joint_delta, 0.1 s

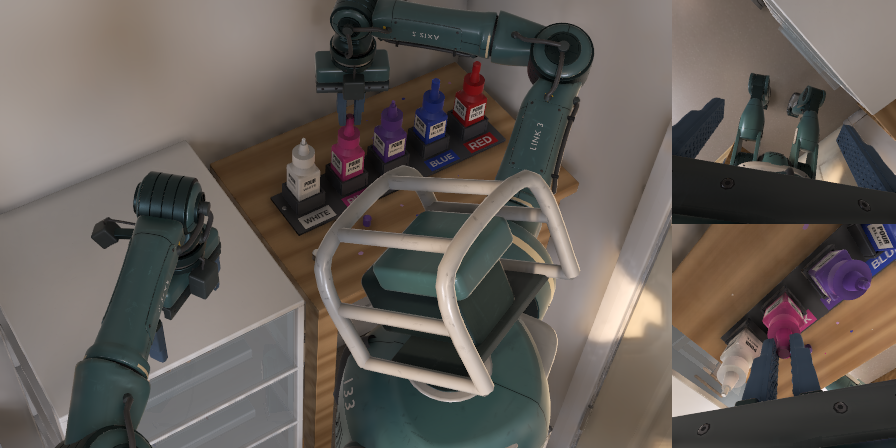R joints -2 118 6 101 -63 89 -108, 371 -459 158, 0 -1 -100, -86 -51 1, 13. L joints 137 24 -97 98 -46 97 -106, 348 58 274, 0 0 -100, 0 -100 0, 110. Torso joints 266. Base. Camera -120 653 1336, 27 -59 -77, -89 -45 3

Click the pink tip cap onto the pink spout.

R498497498503496495501487 L500499500499500500500500 B500500500
